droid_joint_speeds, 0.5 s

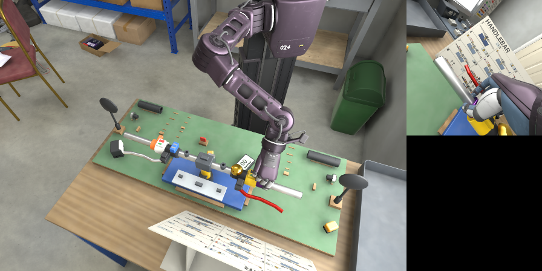R joints 106 38 -122 91 62 -65 82, 601 -217 1004, -4 -12 -99, 93 -36 0, 7, tips 21 27 103, 15 56 105, 6 38 52, -8 35 48, -18 35 43. Torso joints 705. Base. Camera 936 -408 1725, -59 4 -80, 13 99 -5

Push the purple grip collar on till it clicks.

[-0.03, -0.08, 0.03, -0.07, 0.03, -0.02, 0.02, 1.00, 0.003, -0.002, 0.001, -0.001, 0.002, 0.001, 0.000, 0.000, 0.000, 0.000, 0.000, 0.000, 0.000, 0.000, 0.000, 0.000, 0.000, -0.001, -0.004]
